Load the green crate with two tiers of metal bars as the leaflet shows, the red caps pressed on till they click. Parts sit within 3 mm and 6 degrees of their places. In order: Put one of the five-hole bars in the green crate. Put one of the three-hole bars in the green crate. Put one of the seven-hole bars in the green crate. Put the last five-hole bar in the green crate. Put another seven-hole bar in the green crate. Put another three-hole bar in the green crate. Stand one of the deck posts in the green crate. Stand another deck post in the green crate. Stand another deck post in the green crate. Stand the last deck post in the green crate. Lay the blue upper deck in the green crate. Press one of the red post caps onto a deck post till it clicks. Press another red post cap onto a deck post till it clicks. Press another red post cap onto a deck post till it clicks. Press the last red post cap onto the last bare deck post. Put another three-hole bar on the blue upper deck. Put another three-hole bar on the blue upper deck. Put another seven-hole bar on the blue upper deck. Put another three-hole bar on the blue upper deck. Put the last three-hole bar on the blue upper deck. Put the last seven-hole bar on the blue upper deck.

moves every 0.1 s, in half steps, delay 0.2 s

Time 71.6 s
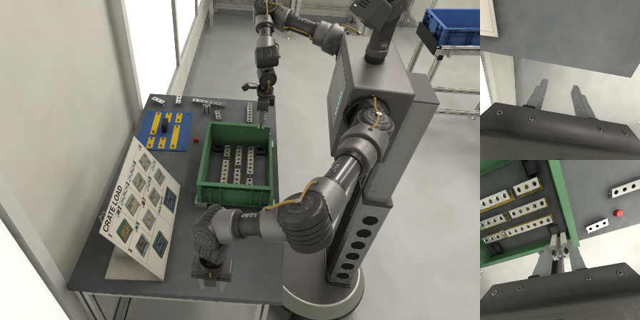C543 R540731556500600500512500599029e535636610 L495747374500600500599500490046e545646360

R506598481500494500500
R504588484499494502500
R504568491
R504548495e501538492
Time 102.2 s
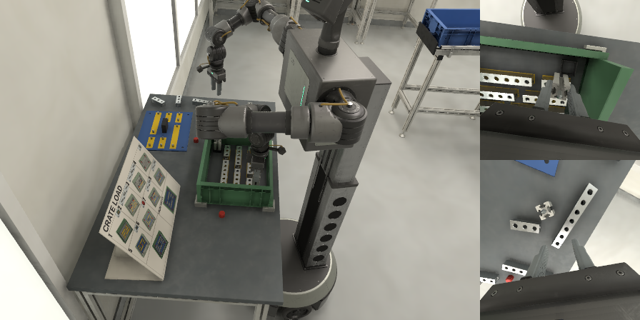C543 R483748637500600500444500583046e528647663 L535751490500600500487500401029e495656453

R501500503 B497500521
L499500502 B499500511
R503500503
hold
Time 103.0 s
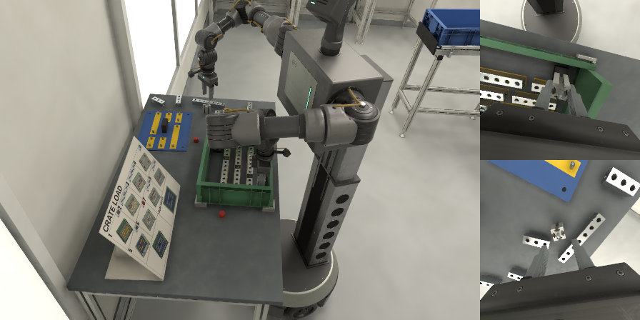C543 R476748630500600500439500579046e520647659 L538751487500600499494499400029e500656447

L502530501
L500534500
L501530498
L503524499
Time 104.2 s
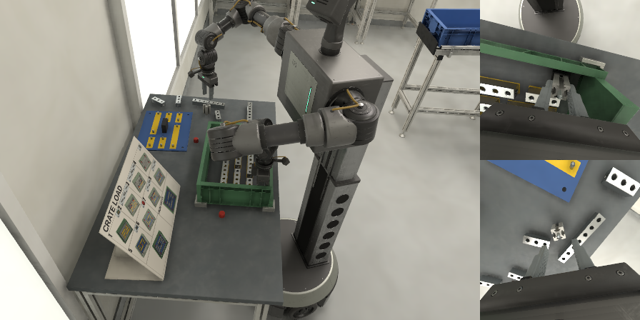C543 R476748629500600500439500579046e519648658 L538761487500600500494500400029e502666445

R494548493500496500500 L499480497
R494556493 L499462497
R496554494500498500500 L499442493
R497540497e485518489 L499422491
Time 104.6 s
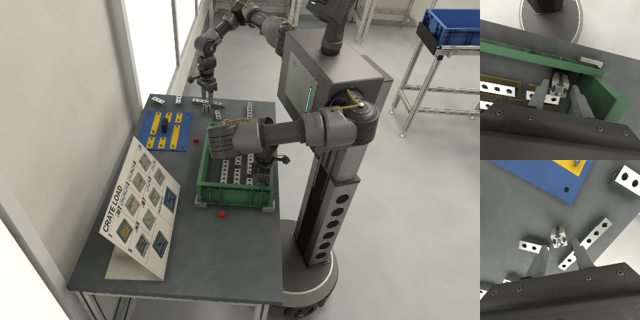C543 R475758628500600500437500578046e514649655 L538757486500600500494500400043e501662445

R499524497500498500460e495516496 L499414487500502500500
R501510498499500502460 L499420482
R501502498499500502460 L496434477500502500500
L493456465500504500500
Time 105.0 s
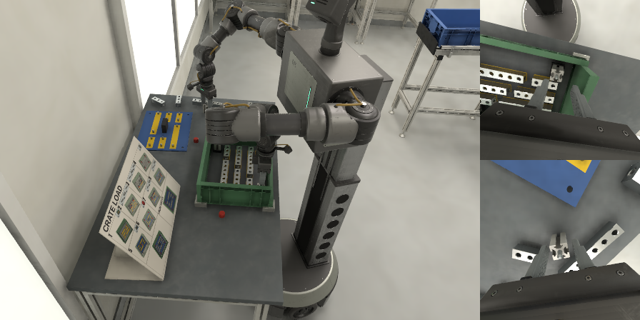C543 R474764628500600500436500577045e511653654 L537740484500600500493500400043e500646444

R500498500500500500469 L491476453
L489494433501506498500e514486413
L485504416500508500500
L482512402500510500500
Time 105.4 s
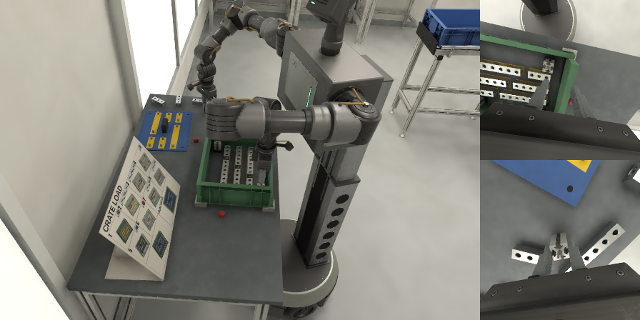C543 R475764628500600500436500577029e512653654 L535734474500600500490500400043e501638431

L482516396500510500497
R501490498 L481518393498510499500
R501480498 L481518393498510499500
R500466500 L480518395500510500500
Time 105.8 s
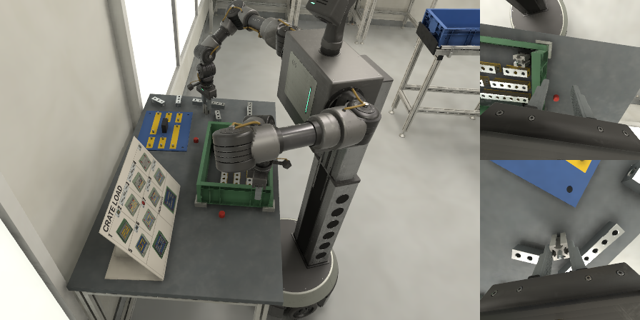C543 R474763628500600500436500577029e512652654 L531737453500600500483500401042e511641402

R500456500 L482518396500510500500e594504387
R500460500 L480518395499510502500
R500472500 L480516397499512502500
R502488501 L480516395500512500500
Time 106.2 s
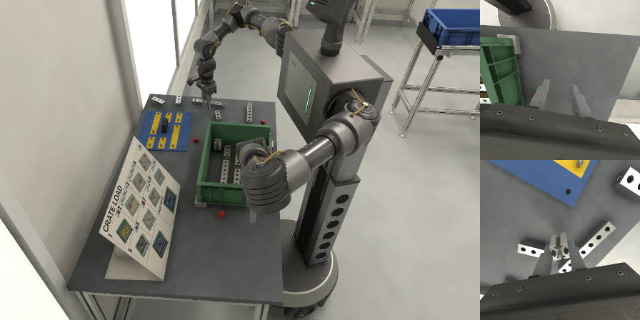C543 R474755628499600500436500577029e515650656 L527741431500600500476500403040e530643377

R500496500 L480518397500510500500
L481518397499510502500
L482516402499510502500e564498466
L485514416500508500500
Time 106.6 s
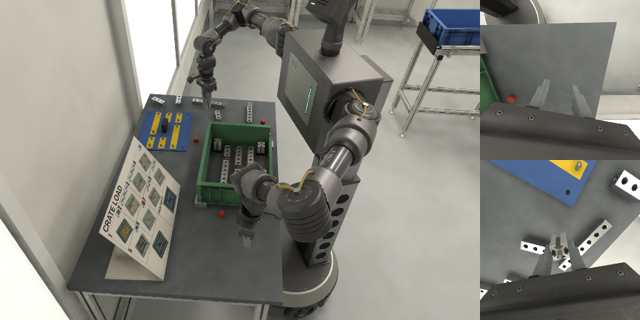C543 R474754628500600500436500577029e516650657 L522745409500600500468500405040e549645364

L487510432500506500500
L491508453499504502500
L494504472497504501500
hold
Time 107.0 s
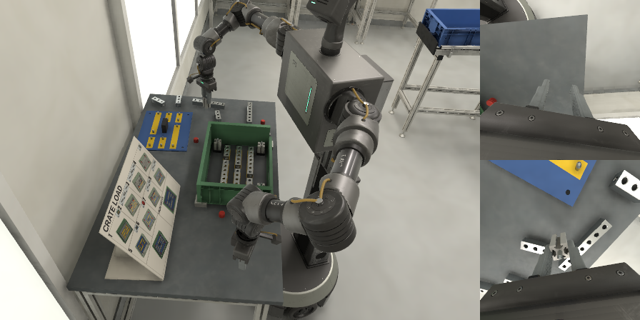C543 R474754628500600500436500577029e516650656 L519747394500600501464501407040e558645360

L499500497
hold
hold
R504494491
R506490481500502500500
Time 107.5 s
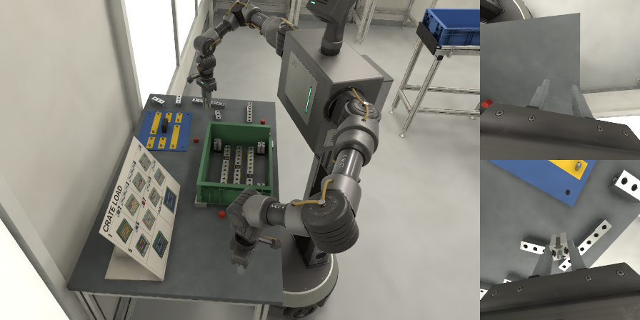C543 R474754628500600500436500577029e516650656 L519747392500600499463500407040e558645360

R512480466500506500500
R517470448500510500500
R521460428500512500500
R524454415501512498500
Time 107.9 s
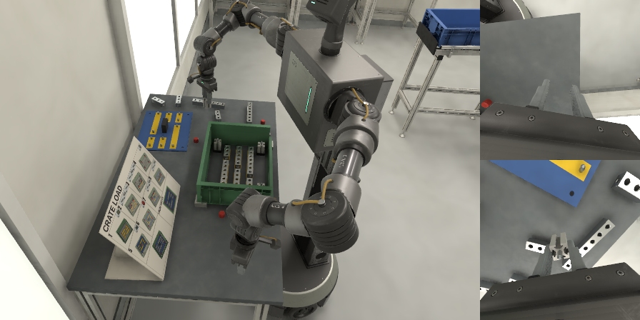C543 R476751623499600500439500579029e515649656 L519747392500600499463500407040e558645360

R525450407501514498500
R526448405501514498500
R524448404500514500500
R522448403498516499500
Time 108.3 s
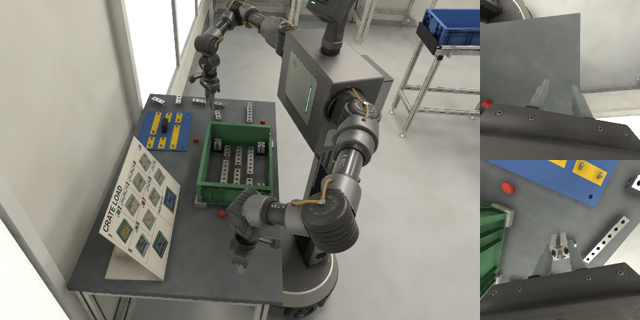C543 R481741605500600500447499585029e507647651 L519747392500600499463500407040e558645360

R521454401499516497500e417452427 Le498500499
R520460398501516498500e409442407
R517472395500516500500e412448393
R519484391501516498500e415460379
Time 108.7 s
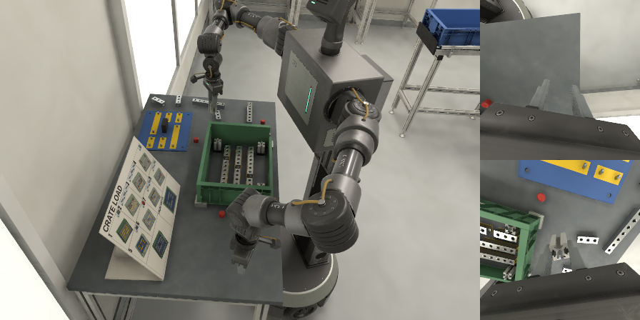C543 R485731584500600500456500590029e490639637 L519747393500600499463499407040e558645360

R515492389499518497500e425470372
R515498389498518499500e436482366
R512502391500518500500
R510502390500518500500
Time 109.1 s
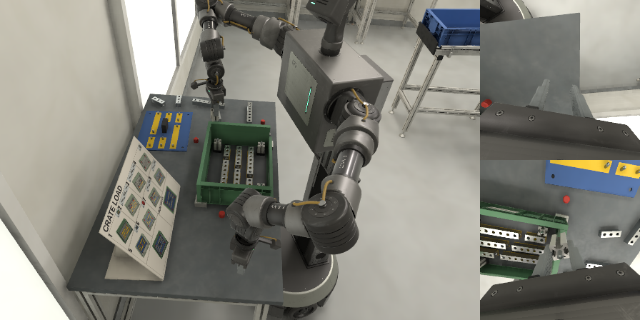C543 R488728561500600501468500595029e473632610 L519747392500600499463500407040e558645360

R507506388498518499500
R506510390497516501500
R505520392499516502500
R503530393500516500500e496524384
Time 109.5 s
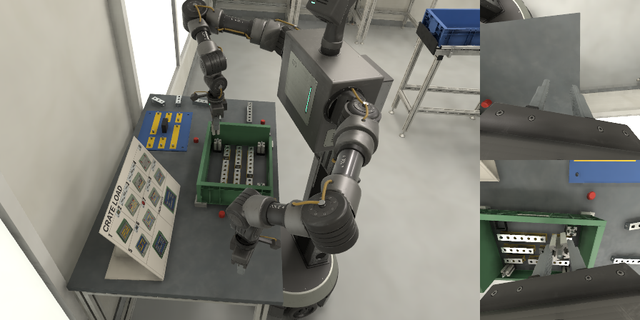C543 R490729538500600500480500598029e466633583 L519748392500600499463500407040e558645360

R499536396500516500500e503530393 Le499496497
R497536395497516501500e508534400
R497536397497516501500e512534408
R495540401498516499500e517534412
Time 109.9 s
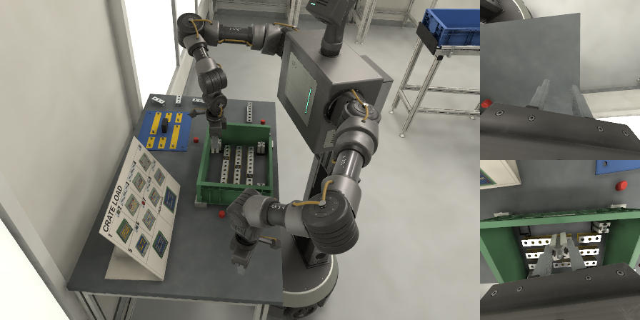C543 R490735515500600501492499600029e466639560 L519748392500600499463500407040e558644360

R494542415500512500500e518538423
R494546431499510502500e519538437
R495556453497508501500e515550459
R494560472e512558477
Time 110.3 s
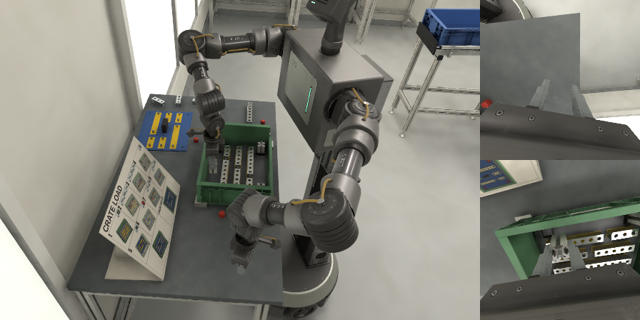C543 R489744495501600501502499600029e470647543 L519748392500600499463500407040e557644360

R496556488499502502500e509554489
R498542495
R500532500
R500524500
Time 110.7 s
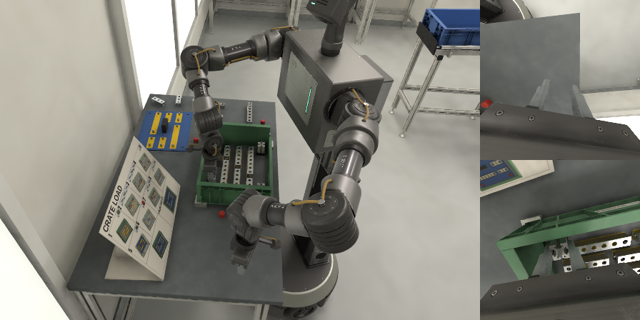C543 R488755490500600500505500600029e471656540 L519747392500600500463500407040e558644360

R499520502
R499516502
R499508502
hold
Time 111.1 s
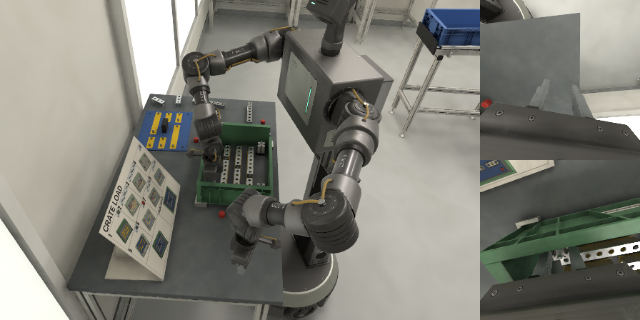C543 R488761489500600501506500600029e472661539 L519747392500600500463500407040e558644360

hold
R500502500500500500514
hold
hold
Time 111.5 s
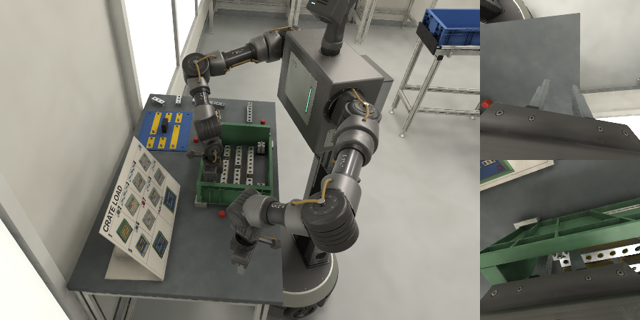C543 R488761489500600500506500600029e472661539 L519747392500600499463500407040e558644360

hold
R500498500
R499490502
R498476504
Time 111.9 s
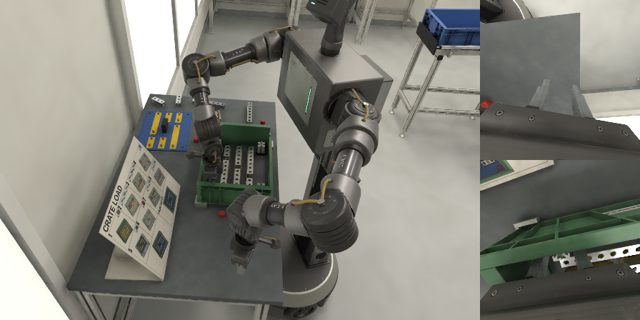C543 R488762489500600500506500600043e472661539 L519747392500600499463500407040e558644360

R496456505500498500500
R495436507500496500500
R493416512500494500500
R491408518501492498500
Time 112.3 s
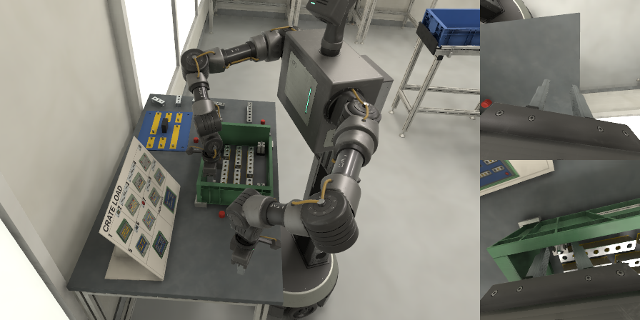C543 R487753490500600500504500600043e471655541 L519747392500600500463500407040e558644360

R486420524501490498500
R482440529500486500500
R475466540500480500500e489462543
R466484551501476498500
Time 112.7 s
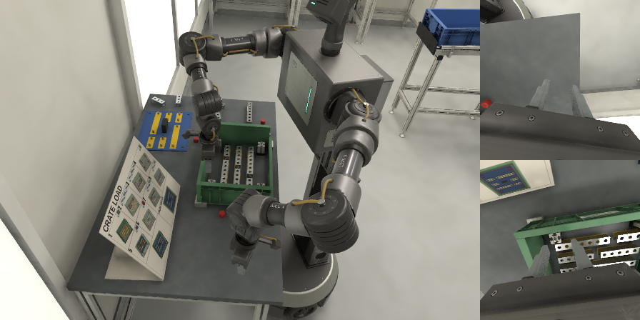C543 R485736495500600500496500600043e468643548 L519747392500600500463500407040e558644360

R458498567501470498500
R451506577500464500500
R446512584500462500500
R446516586500460500500
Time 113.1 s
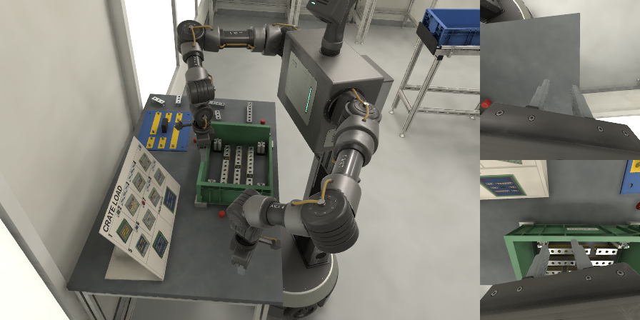C543 R476735508500600500475500597043e466639562 L519748392500600500463500407040e558644360

R446516586500460500500e499494577
R447516582500460500495
R447518582500462500500
R446520584500462500500
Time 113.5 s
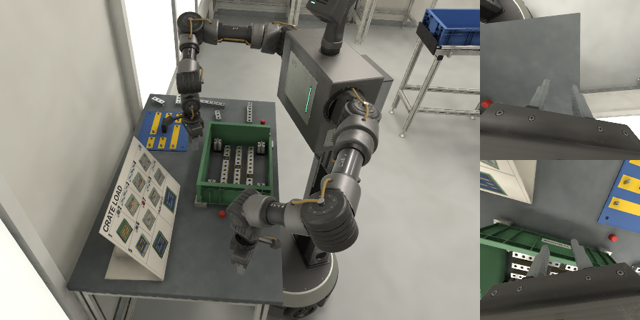C543 R465738526500600500448500585043e465638579 L519747392500600499463500407040e557644360

R446520584499460502500
R446520586499460502500
R446520584500460500500
R446522584502460501500
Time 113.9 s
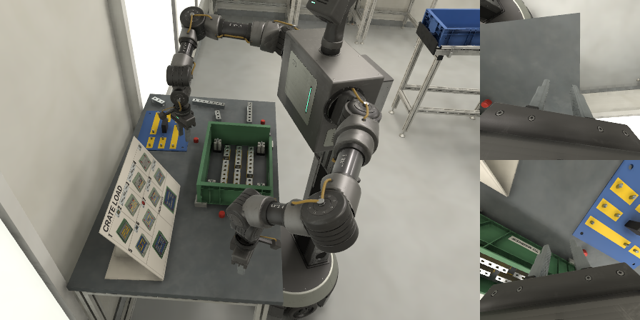C543 R455742542500600500429500570038e467639590 L519747392500600500463500407040e557644360

R444522583502460501500e512514550
R447520582500460500500e513520547
R446520586500460500500e513526547
R448520585499460502500
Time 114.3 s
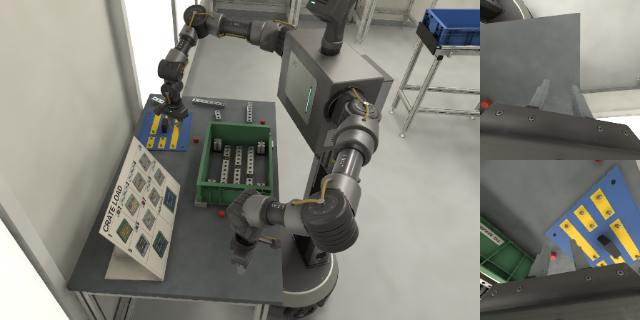C543 R442747562500600500410500543038e470642603 L519748392500600500463500407040e558644360

R446522584499460502500e509524530
R449520578500462500500e508526518
R457516569502466501500
R464514557502472501500
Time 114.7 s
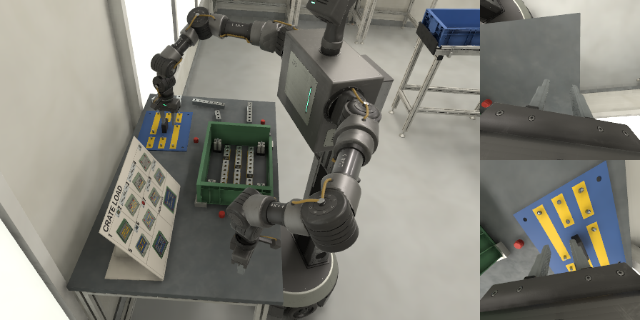C543 R432752579500600500401501516038e472647609 L519747393500600499463500407040e557644360

R474508537499482502500e500514504
R484506524499488502500e502514505
R495502513e502508505
Re501502503
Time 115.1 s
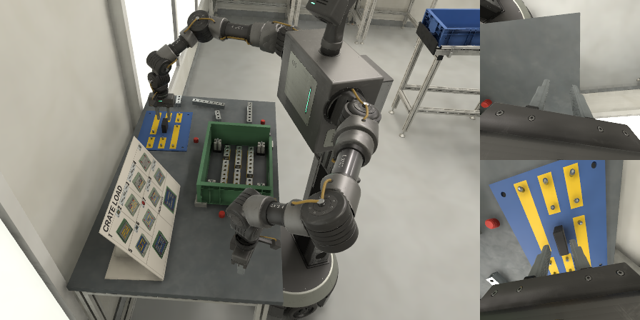C543 R426754589500600500400500501038e473650610 L519747392500600499463500407040e558644360

R500500500
hold
hold
R500506500
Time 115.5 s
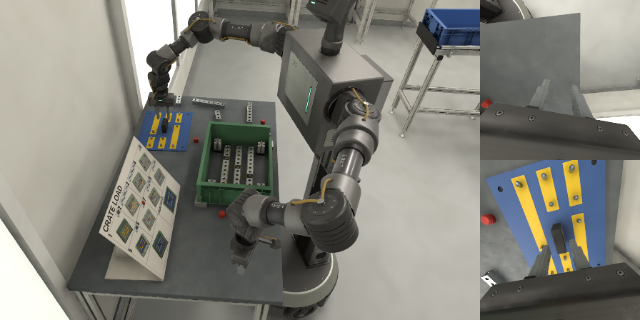C543 R426754589500600500400500500038e473651611 L519747392500600499463500407040e557644360

R502514501
R503528499501500498500
R501540498
R501546498
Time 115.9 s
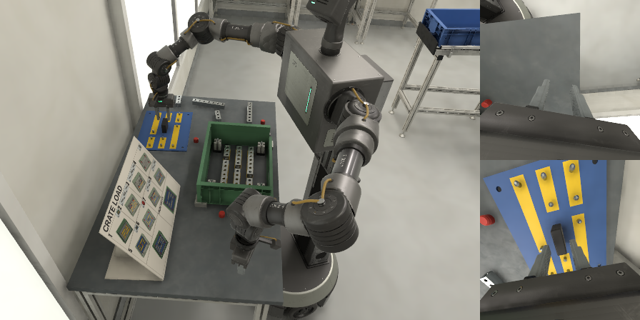C543 R426757589500600500400500500038e473653609 L519747392500600499463500407040e557644360

R502544501
R502532501
R502520501
hold
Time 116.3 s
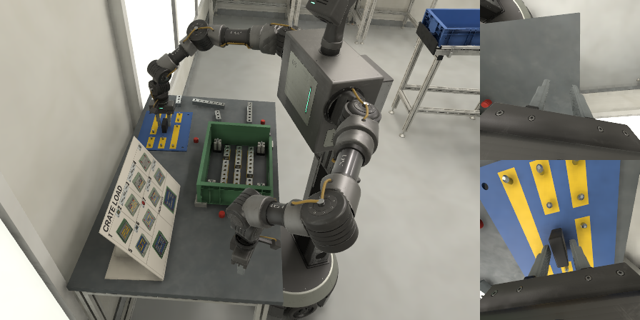C543 R426766589501600500400501500038e472659606 L519747392500600499463500407040e558644360

hold
hold
R500500500500500500462
hold
hold
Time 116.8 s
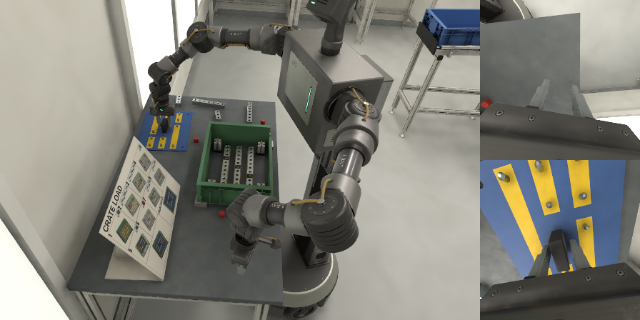C543 R426767589500600500400500500038e472659606 L519747392500600499463500407040e558644360

hold
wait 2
R500496500
R500488500
R500472500500500500500
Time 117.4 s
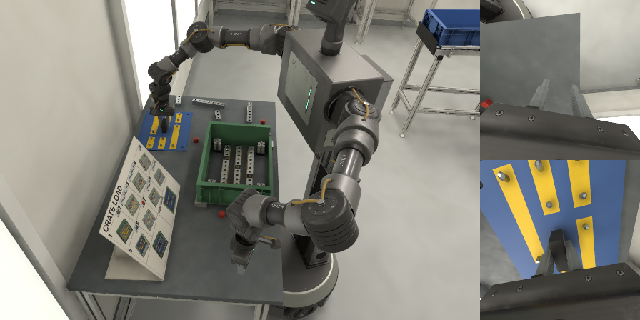C543 R426767589500600500400500500022e472659606 L519747392500600499463500407040e558644360

R501452498
R501448498
R501454498
R500472500
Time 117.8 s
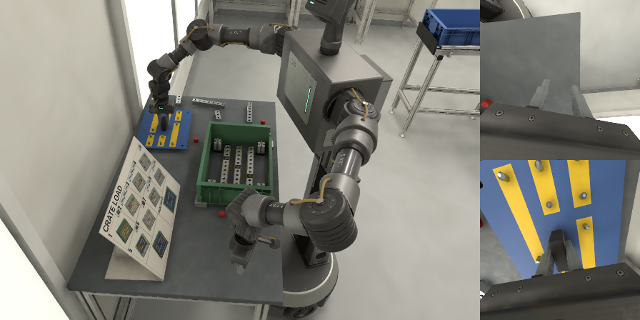C543 R426763589500600500400500500022e472656608 L519747393500600499463500407040e557644360

R500486500
hold
hold
hold
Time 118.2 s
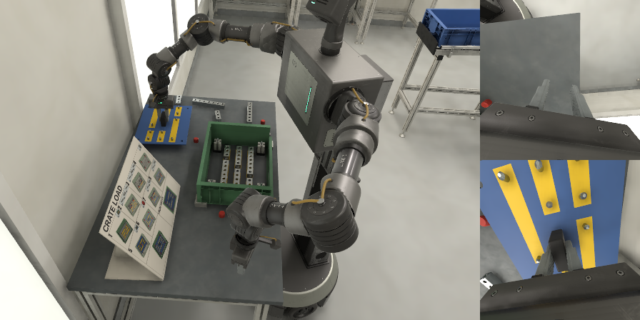C543 R426757589500600500400500500022e473652609 L519747392500600499463500407040e558644360

hold
hold
R503494499
hold
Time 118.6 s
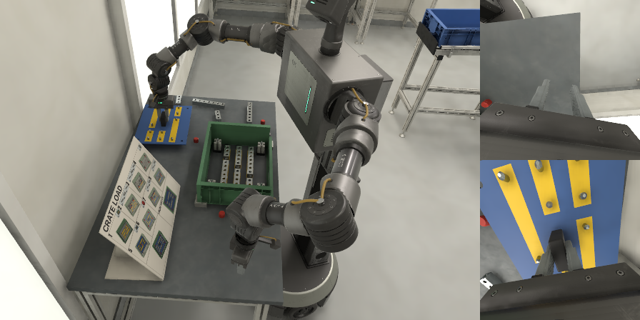C543 R426757589500600500400500500022e473652609 L519747392500600499463500407040e558644360

hold
R506486496
R513478490
R524462484
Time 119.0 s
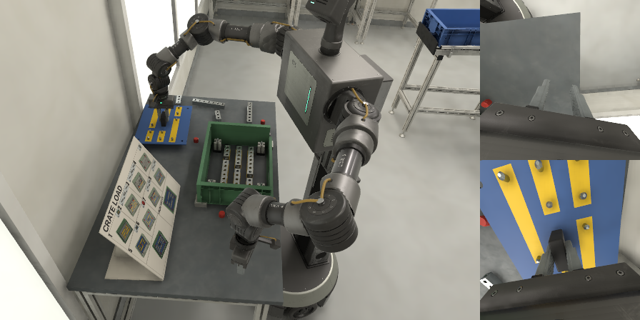C543 R426756589500600500400500500022e473652610 L519747392500600499463500407040e558644360

R534448475
R544430466
R553422461
R559418457498502499500
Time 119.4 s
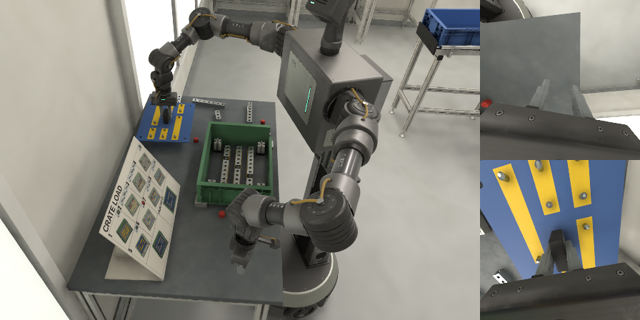C543 R433747584500600501400500500022e475645615 L519747393500600499463500407040e557644360

R563422452
R565438453
R569456448500500500500
R575474442e494484483
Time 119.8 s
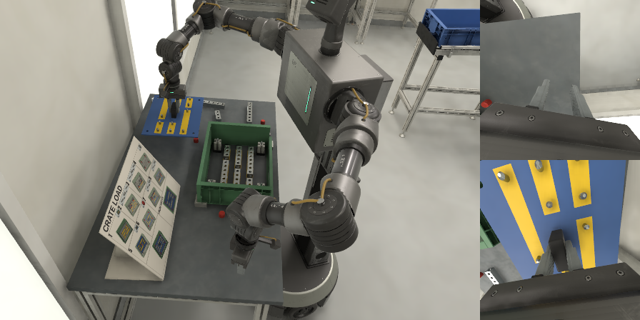C543 R445732574500600500400500502022e477637619 L519747392500600499463500407040e557644360

R585486435e488488471
R590492433499500497500e484494465
R591494431e481498458
R591494431501500498500e475500444
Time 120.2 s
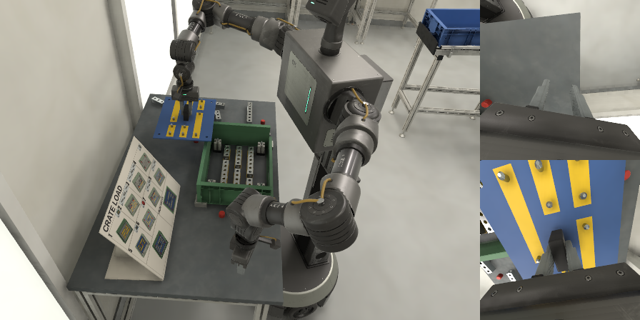C543 R462729561499600500400499503022e475635614 L519747392500600499463500407040e557644360

R593494432501500498500e473498429
R590494433500500500500e473494418
R590496433e474500410
R590496433499500497500e481486388
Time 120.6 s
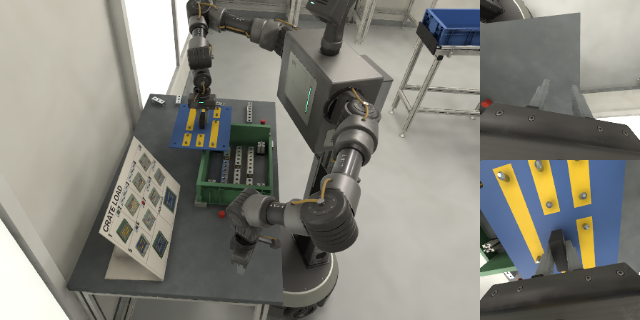C543 R480728547499600500400499504022e470635600 L519747392500600499463500407040e557644360

R591494431e487474374
R587492434500500500500e495478364
R584496437500500500500e502490367
R575502444e506502384
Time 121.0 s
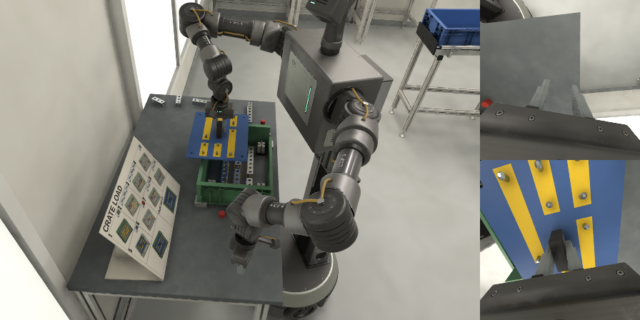C543 R499728532500600500400500505022e466632574 L519748392500600499463500407040e558644360

R561512456e512516401
R543530470500500500500e511536425
R532544481e507548447
R521554487e505562465
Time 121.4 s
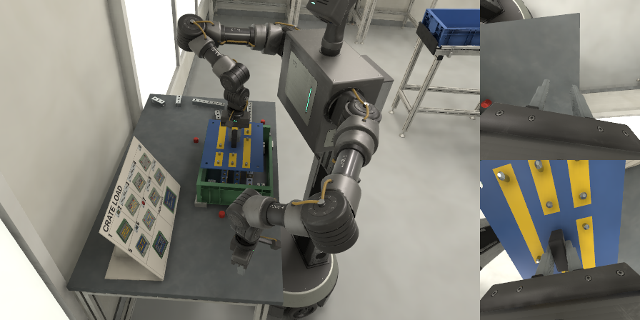C543 R512732522500600500400499505022e467636553 L519748392500600500463500407040e558644360

R513556490e503560482 Le503500499
R508544497
R503524499500502500500
R502510501
